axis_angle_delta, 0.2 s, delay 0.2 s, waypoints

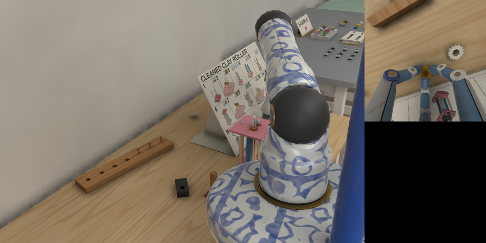R 229 -553 20, 1 0 -100, 90 43 1, 19, tips 0 -17 147, 16 9 146, -15 8 147. Base. Camera -45 716 785, 39 -78 -48, -90 -42 -5

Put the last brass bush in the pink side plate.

position: 0.0 0.0 1.0; rotation: -0.15 0.19 -0.97 0.6; gripper: 0.4; thumb: 0.0 0.7 -0.3; index: -0.7 -0.4 -0.4; middle: 0.9 -0.5 -0.4
base: 0.0 0.0 0.0
